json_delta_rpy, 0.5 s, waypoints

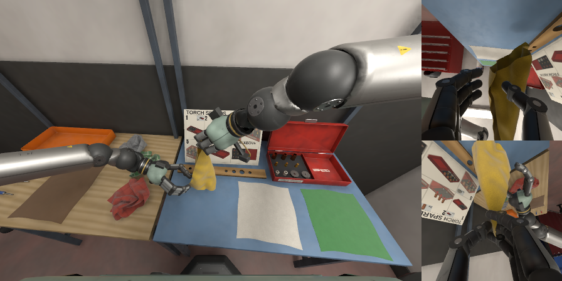R 444 23 359, 39 54 -74, -81 59 0, 0, tips 0 -9 145, 23 -1 145, 0 9 149, -23 -4 145. L 408 96 169, -14 -88 -46, 99 -15 0, 35, tips 0 27 145, 23 -25 147, 0 -25 147, -23 -25 147. Base. Head 0 45. Camera 136 1 673, 70 0 -71, 0 -100 0

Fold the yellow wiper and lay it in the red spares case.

{"right": {"position": {"x": 0.0, "y": -0.1, "z": 0.1}, "thumb": {"thumb_x": 0.0, "thumb_y": 9.9, "thumb_z": -5.3}, "index": {"index_x": 0.0, "index_y": 0.4, "index_z": 0.0}, "middle": {"middle_x": 0.0, "middle_y": -13.3, "middle_z": -5.4}, "ring": {"ring_x": 0.0, "ring_y": 0.0, "ring_z": 0.3}}, "left": {"position": {"x": -5.2, "y": -15.2, "z": -8.7}, "rotation": {"roll": -0.1, "pitch": -0.3, "yaw": -2.7}, "thumb": {"thumb_x": 0.0, "thumb_y": -0.7, "thumb_z": -0.3}, "index": {"index_x": 0.0, "index_y": -0.5, "index_z": 0.4}, "middle": {"middle_x": 0.0, "middle_y": -0.2, "middle_z": 0.0}, "ring": {"ring_x": 0.0, "ring_y": 0.1, "ring_z": -0.2}}}
